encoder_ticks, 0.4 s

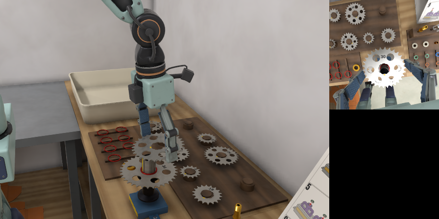R joints 46 17 28 123 -9 36 -19, 421 -134 184, 12 1 -99, 11 -99 0, 122. Torso joints 436. Base. Camera 171 -753 574, 36 84 -41, 92 -38 3
2576,2237,2372,3450,1951,2461,1831,122,436,0,0,2048

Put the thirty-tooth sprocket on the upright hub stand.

2640,2235,2414,3514,1950,2408,1767,117,435,0,0,2048
